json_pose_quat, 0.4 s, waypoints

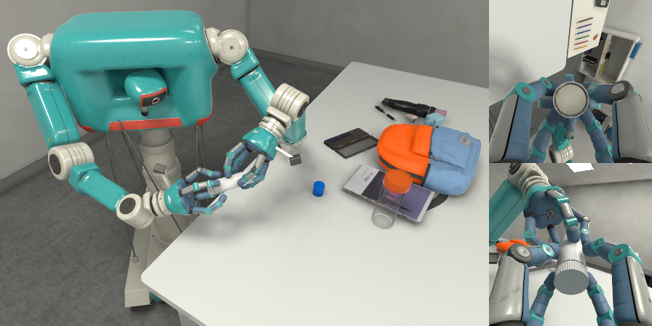R 463 205 176, 7 94 34, 83 13 -54, 39, tips 0 -26 123, 27 0 123, 0 27 123, -27 0 123. L 465 247 195, 49 -63 -60, 87 28 41, 33, tips 0 23 122, 23 0 122, 0 -23 123, -23 0 123. Camera 1018 191 678, -78 10 -62, 13 99 0
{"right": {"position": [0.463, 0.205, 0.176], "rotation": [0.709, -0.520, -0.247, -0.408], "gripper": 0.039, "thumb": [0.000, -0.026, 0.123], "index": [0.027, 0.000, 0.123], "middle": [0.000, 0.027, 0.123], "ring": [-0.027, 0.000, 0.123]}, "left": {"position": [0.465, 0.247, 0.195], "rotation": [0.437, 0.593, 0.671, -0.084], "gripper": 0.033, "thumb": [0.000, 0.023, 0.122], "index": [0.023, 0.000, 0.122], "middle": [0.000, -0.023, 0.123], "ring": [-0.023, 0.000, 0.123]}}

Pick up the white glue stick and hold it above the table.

{"right": {"position": [0.464, 0.209, 0.178], "rotation": [0.708, -0.520, -0.249, -0.408], "gripper": 0.024, "thumb": [0.000, -0.019, 0.123], "index": [0.020, 0.000, 0.123], "middle": [0.000, 0.018, 0.123], "ring": [-0.018, 0.000, 0.123]}, "left": {"position": [0.465, 0.247, 0.194], "rotation": [0.437, 0.597, 0.668, -0.083], "gripper": 0.018, "thumb": [0.000, 0.016, 0.119], "index": [0.011, -0.002, 0.117], "middle": [-0.001, -0.007, 0.116], "ring": [-0.008, -0.002, 0.116]}}
